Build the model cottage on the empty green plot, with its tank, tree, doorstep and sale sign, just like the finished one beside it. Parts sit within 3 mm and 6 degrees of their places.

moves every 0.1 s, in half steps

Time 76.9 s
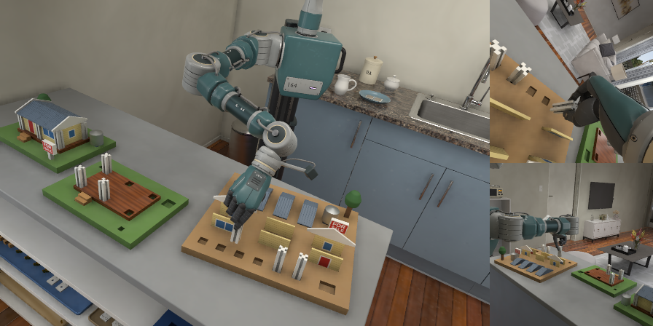C532 R517642411478597508464499407007t515531625i515560626m506544571r490540563l479539557e480582492

R405490562500506500500e416492558
R405490562500506500500e419488565
R404494564502506501500
R405492562502506501500
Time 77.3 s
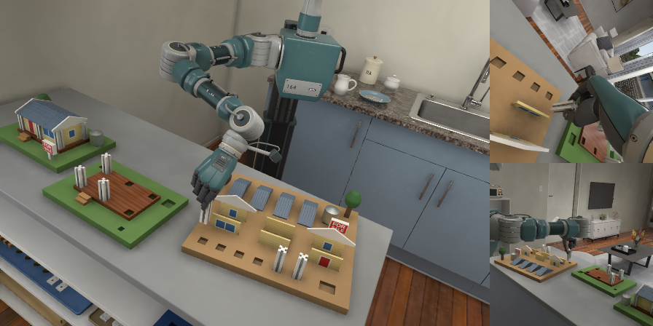C532 R496641424478597509460499408007t515531625i515560626m506544571r490540563l479539557e463580505

R405492562500506500500
R405494562500506500500
R405494562e446494585
R405492562502504501500e453494586
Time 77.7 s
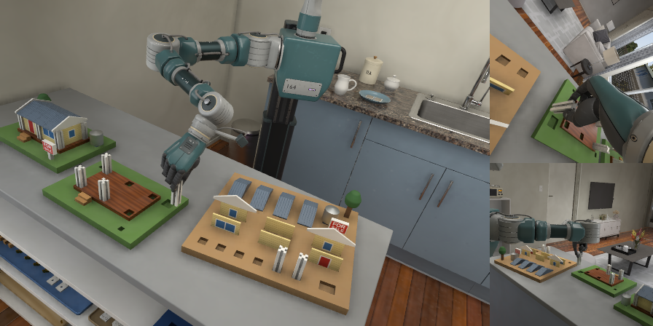C532 R475639437478597510457499410007t515531625i515560626m506544571r490540563l479539557e449579523

R405494562502506501500e459494585
R405496562500508500500
R405496562500506500500
R408496562500506500500
